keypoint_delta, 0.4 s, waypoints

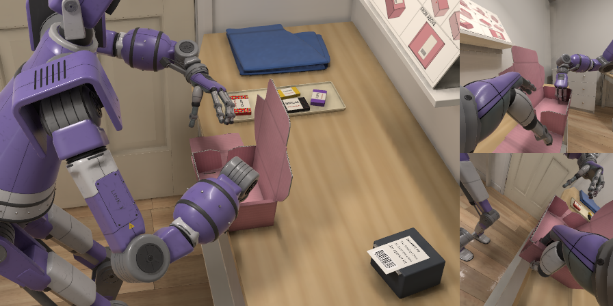R -9 1251 1331, 3 99 -14, -20 14 97, 4, tips 16 37 123, 22 56 124, 4 56 123, -13 56 121. L -56 1152 1618, -3 70 -71, -74 46 49, 96, tips 15 11 123, 21 -104 125, 4 -104 125, -13 -105 122. Base. Camera 2023, 0 61 79, 100 0 0

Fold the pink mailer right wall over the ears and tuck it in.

R500500500500501504502500495t502530485i497478489m501495497r501496498 L512517497489456443517465491t500500500i500500500m500500501r500500500 B499500500
